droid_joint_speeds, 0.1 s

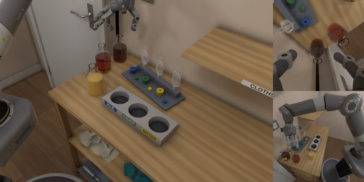R joints 25 38 9 72 -20 77 -153, 708 -197 268, 12 9 -99, -37 93 3, 85, tips 0 -62 176, 30 124 157, 0 46 178, -30 125 157. Torso joints 769. Base. Camera -238 -528 754, 72 18 -67, 27 -96 3

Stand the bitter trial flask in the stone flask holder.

[-0.19, 0.46, 0.08, -0.60, -0.05, 0.02, -0.03, 0.53, 0.000, 0.022, 0.002, 0.000, 0.000, 0.000, 0.000, -0.035, 0.000, 0.000, 0.000, 0.000, 0.000, 0.000, 0.000, 0.00]
